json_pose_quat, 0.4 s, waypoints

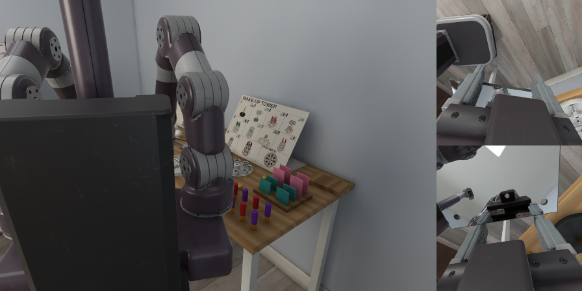R 329 -83 121, 2 8 -100, 96 -27 0, 80. L 393 136 124, -2 -8 -100, 96 -27 0, 80. Base. Camera -503 -100 600, 90 -18 -40, -20 -98 1
{"right": {"position": [0.329, -0.083, 0.121], "rotation": [0.025, -0.796, -0.604, -0.030], "gripper": 0.080}, "left": {"position": [0.393, 0.136, 0.124], "rotation": [0.026, 0.796, 0.604, -0.032], "gripper": 0.080}, "base": [0.000, 0.000, 0.000]}

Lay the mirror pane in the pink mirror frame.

{"right": {"position": [0.333, -0.076, 0.123], "rotation": [0.030, -0.797, -0.601, -0.041]}, "left": {"position": [0.389, 0.130, 0.124], "rotation": [0.031, 0.796, 0.604, -0.041]}, "base": [0.003, 0.000, 0.000]}
